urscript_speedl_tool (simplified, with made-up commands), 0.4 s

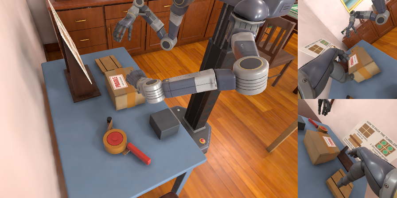R -113 600 1082, -17 94 -30, -46 -35 -81, 96, tips 15 -12 123, 21 106 124, 4 106 125, -13 107 122, -28 104 102. L -16 588 652, -17 90 39, 37 43 -83, 50, tips 15 -14 125, 24 -79 125, 7 -79 125, -10 -41 66, -22 -39 59. Base. Camera 825, 5 72 69, 100 -7 0

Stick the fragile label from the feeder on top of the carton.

right: speedl(in_tool([-0.001, -0.006, -0.005, 0.00, -0.01, 0.03]), a=5)
right: rq_move(0)
right: set_thumb([0.000, 0.000, 0.000])
right: set_index([0.000, 0.000, 0.000])
right: set_middle([0.000, 0.000, 0.000])
right: set_ring([0.000, 0.000, 0.000])
right: set_little([0.000, 0.000, 0.000])
left: speedl(in_tool([0.000, 0.000, 0.000, 0.00, 0.00, 0.00]), a=5)
left: rq_move(122)
left: set_thumb([0.000, 0.000, 0.000])
left: set_index([0.000, 0.000, 0.000])
left: set_middle([0.000, 0.000, 0.000])
left: set_ring([0.000, 0.000, 0.000])
left: set_little([0.000, 0.000, 0.000])
set_base([0.000, 0.000, 0.000])
